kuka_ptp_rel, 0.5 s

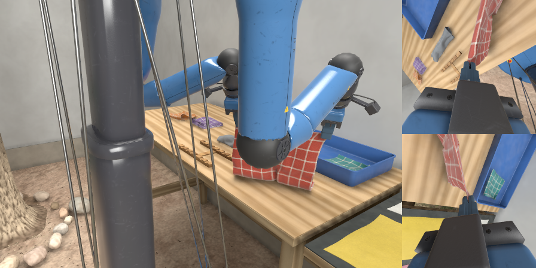R joints -8 -4 122 15 -94 -112, 463 -103 205, 35 31 -88, 74 49 47, 2. L joints -48 -20 136 -29 -107 -18, 315 109 207, 41 23 -88, -72 -51 -47, 2. Torso joints 786. Base. Camera -291 -583 478, 52 79 -32, 84 -54 1

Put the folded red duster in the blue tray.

R: PTP_REL {A1 1.00, A2 -2.95, A3 -1.55, A4 -2.11, A5 -1.05, A6 -2.13}
R: GRIP(0.0)
L: PTP_REL {A1 -3.46, A2 -1.54, A3 -3.46, A4 5.57, A5 1.69, A6 6.94}
L: GRIP(0.3)
